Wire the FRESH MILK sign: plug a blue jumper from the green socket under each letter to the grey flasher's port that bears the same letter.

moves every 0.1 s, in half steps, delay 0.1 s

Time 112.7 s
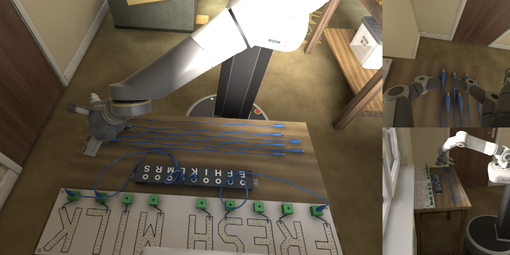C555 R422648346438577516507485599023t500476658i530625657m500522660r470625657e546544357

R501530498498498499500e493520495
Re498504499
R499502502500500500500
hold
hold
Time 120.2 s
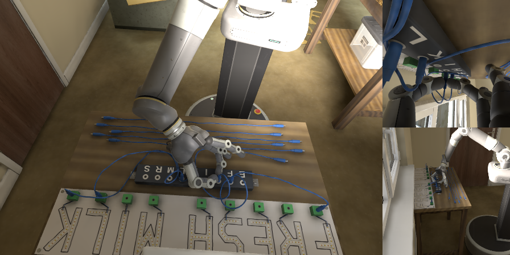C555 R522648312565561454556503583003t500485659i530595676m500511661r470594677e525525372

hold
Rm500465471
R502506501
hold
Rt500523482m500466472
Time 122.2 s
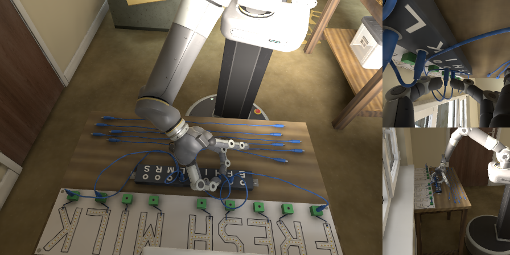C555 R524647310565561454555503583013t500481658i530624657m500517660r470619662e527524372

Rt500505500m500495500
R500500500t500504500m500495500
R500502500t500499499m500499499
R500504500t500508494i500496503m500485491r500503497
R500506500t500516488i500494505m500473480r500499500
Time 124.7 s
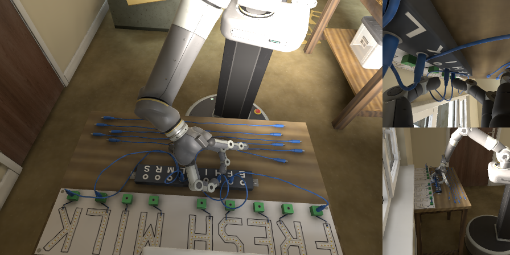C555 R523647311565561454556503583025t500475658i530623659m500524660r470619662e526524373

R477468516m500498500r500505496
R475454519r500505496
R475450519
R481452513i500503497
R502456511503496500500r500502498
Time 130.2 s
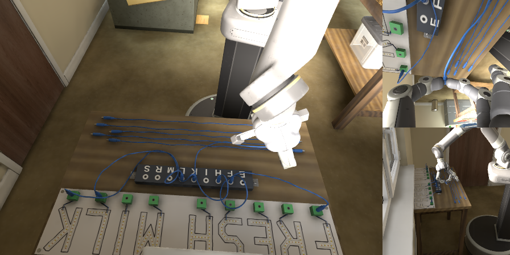C555 R559624324532593520473489596003t500484659i530600674m500510661r470595677e567501384

R451476475486452527500i500497501
R451482475484452526500i500497501
R450486477483450525500i500496501
R452488478479450522500
R452492478478452521500
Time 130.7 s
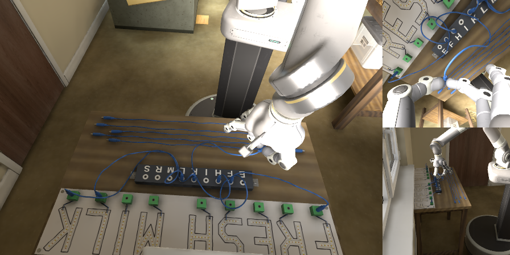C555 R545620318502599512434492575003t500484659i530594676m500510661r470595677e570497388

R452494478476452520500
R453498479474452516500
R455502481471452514500
R455504481470454511500
R459506481471454509500
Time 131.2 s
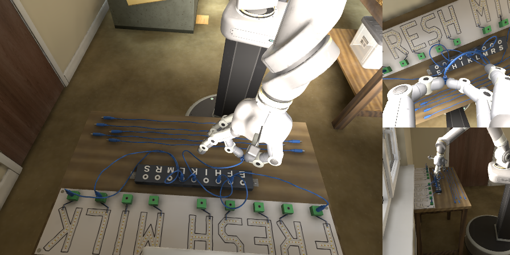C555 R532619311488598484408495539003t500484659i530594676m500510661r470595677e566491396

R459508481471454506500
R464510485473460503500e446490518
R471508489480470501500e453496511
R480508491483476500500e449498510
R481508492484478498500e439500511
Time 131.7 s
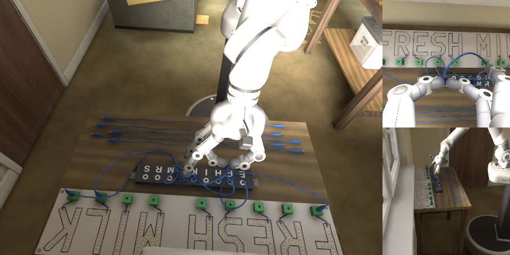C555 R523621307494591460400497506003t500484659i530594676m500510661r470595677e552489400

R480508493485478497500e430504512
R481508492485480497500e426508514
R484508491485480497500e422512516
R484510491488480496500t500525482m500463469
R484510491488480496500
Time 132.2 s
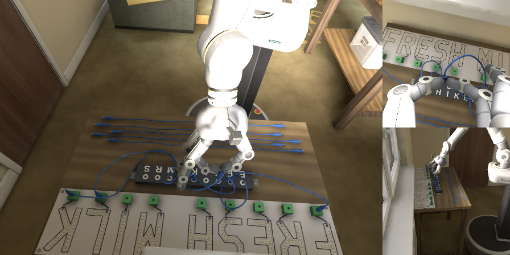C555 R519623304504586449401498488003t500484659i530594676m500510661r470595677e537490403

R482510490486478495500e411526518
R481512489483474493500e407536518
R479516488482472490500e405546516
R478522487481468489500e401558516
R477528481476460486500e390580511
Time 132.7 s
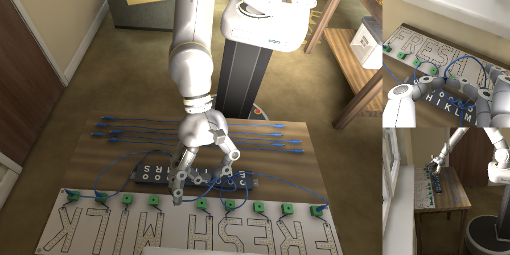C555 R514627301522578441406500465002t500484659i530594676m500510662r470595677e514498407

R473538479474456482500
R473548479477458481500
R483556483483468483500
R492560490492482490500
R496552495
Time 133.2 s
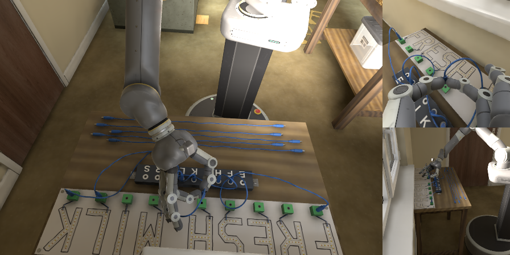C555 R509639296553561441425502434002t500484659i530594676m500510662r470595677e489524406

R500528497t500525481
Rt500522484i500498502m500466473r500497501
Rt500519487i500494503m500470478r500494502
Rt500516490i500492503m500475483
Rt500514491i500496501m500479486
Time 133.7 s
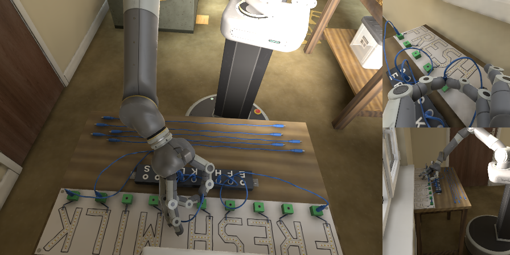C555 R509644295554560441425502434002t500484660i530591678m500510662r470591678e486531403

Ri500501499r500501500
Ri500505498r500503499
R502502501
R503508502497502500500i500504499r500503499
R503512502
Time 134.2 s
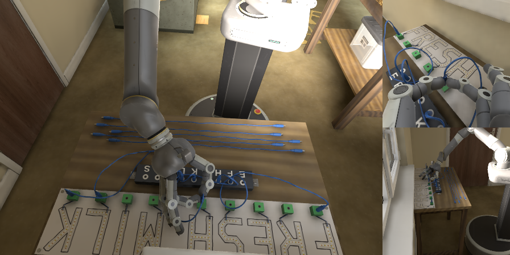C555 R509645295554560441425502434002t500484660i530592677m500510662r470592677e485532404

R500512503
R500508500
R500508500
R500506500
R498506499
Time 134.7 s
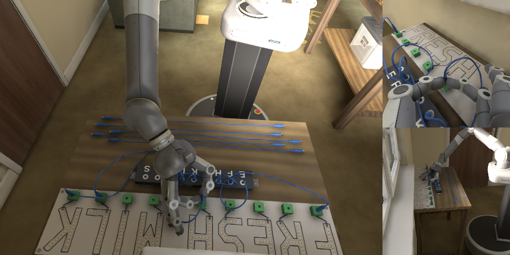C555 R509647296553560440425501434002t500484660i530594677m500510662r470594677e484534404

R500504500
R500504500t500515491i500501500m500477485r500501499
R500506500t500517489m500474482
Rt500520487m500470478
R500506500t500522484m500468474
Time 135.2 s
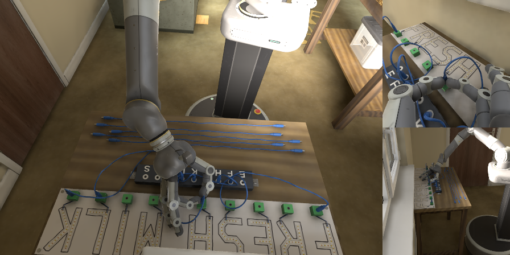C555 R509648296553560440425501434002t500484660i530595677m500510662r470595676e484535404

Rt500524483m500465471
R500506500t500526481m500462467
R500508500
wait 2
R499504502
R499502502t500521484i500505497m500468474r500505498
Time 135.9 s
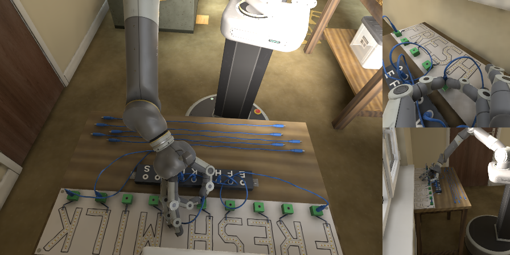C555 R509648296553560440425501434002t500484660i530595677m500510662r470595676e484535404

R500500500t500509492i500516491m500486488r500518490
R500498500t500498498i500526483m500504497r500522487
R501494498t500496499i500523485m500508498r500524483
R503490495t500495499i500515488m500509499r500515489
R507494493t500496500i500507494m500507501r500509493
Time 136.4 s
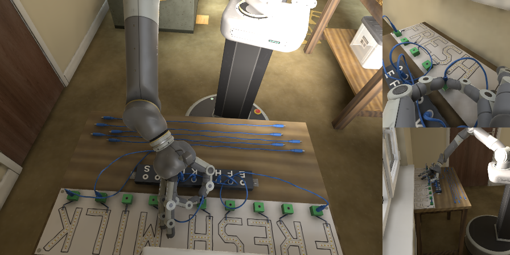C555 R509648296553560440425501434005t500484658i530617663m500512659r470616664e484534404

R511498491m500502500
R507500493t500500499
Rt500501500i500501499m500499500
R500500500
hold
Rt500504500m500496500
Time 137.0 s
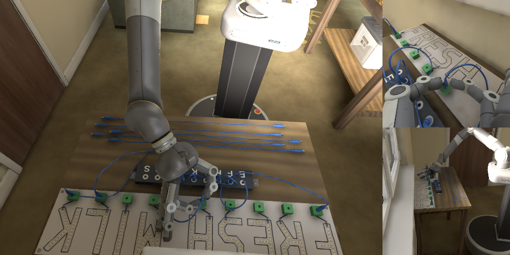C555 R511647294553560440425501434013t500481658i530624657m500517660r470625657e485534403

R500498500t500505500m500495500
hold
Rt500504500m500495500
Rt500499500m500499500
R500502500t500507495i500497503m500486492r500498502
R500504500t500516489i500494505m500474482r500495505
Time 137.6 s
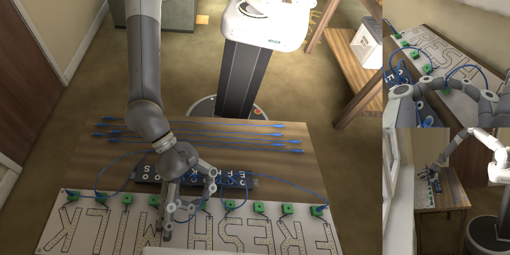C555 R511647294553560440425501434005t500485658i530624657m500513660r470625657e485534403

R500506500t500523484i500493506m500466473r500491508
R502508501i500492506r500491507
R502512501i500492506r500492506
R499514502i500492506r500492506
R499516502i500492505r500492505
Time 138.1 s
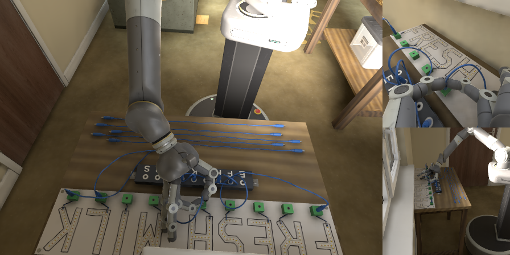C555 R511647293553559440425501434001t500487657i530614665m500511659r470614666e485535402

R499516502i500492505r500492505
R499516502i500492505
R499516502i500492505r500494504
Ri500492505r500494503
R498516503i500493504
